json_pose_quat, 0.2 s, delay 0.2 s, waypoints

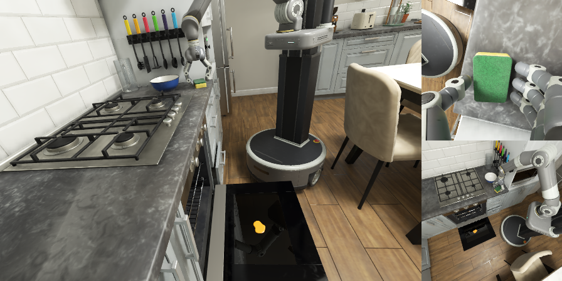R 557 -242 892, -1 0 -100, 87 -49 -1, 73, tips 0 -48 176, 30 48 178, 0 48 178, -30 48 178. Camera 1226 720 1159, -50 -70 -51, -76 64 -12
{"arm": {"position": [0.557, -0.242, 0.892], "rotation": [0.002, -0.864, -0.503, 0.002], "gripper": 0.073, "thumb": [0.000, -0.048, 0.176], "index": [0.030, 0.048, 0.178], "middle": [0.000, 0.048, 0.178], "ring": [-0.030, 0.048, 0.178]}}

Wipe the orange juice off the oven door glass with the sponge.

{"arm": {"position": [0.557, -0.242, 0.886], "rotation": [0.001, -0.864, -0.503, 0.001], "gripper": 0.078, "thumb": [0.000, -0.052, 0.176], "index": [0.030, 0.050, 0.178], "middle": [0.000, 0.050, 0.178], "ring": [-0.030, 0.050, 0.178]}}
